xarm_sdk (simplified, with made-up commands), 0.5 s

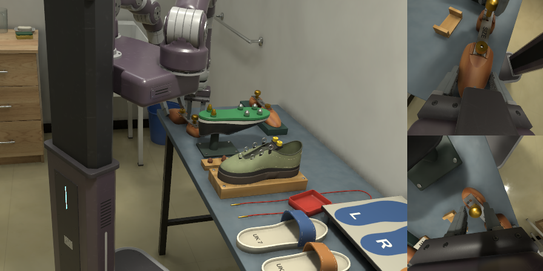R 378 25 873, 1 1 -100, -66 75 0, 38. L 430 181 824, -18 -69 -71, -97 25 0, 73. Base. Camera -788 -990 1563, 69 57 -44, 67 -74 10
right.set_servo_cartesian([378.4, 24.7, 872.9, 180.0, 0.6, -138.3])
right.set_gripper_position(344)
left.set_servo_cartesian([430.2, 181.5, 823.6, 179.8, -45.2, -104.1])
left.set_gripper_position(659)
base.move(0.0, 0.0, 0.0)

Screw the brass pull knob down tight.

right.set_servo_cartesian([378.7, 24.8, 872.7, 180.3, 0.2, -70.8])
left.set_servo_cartesian([430.1, 181.5, 823.6, 179.8, -45.2, -104.2])
base.move(-0.1, 0.1, 0.0)
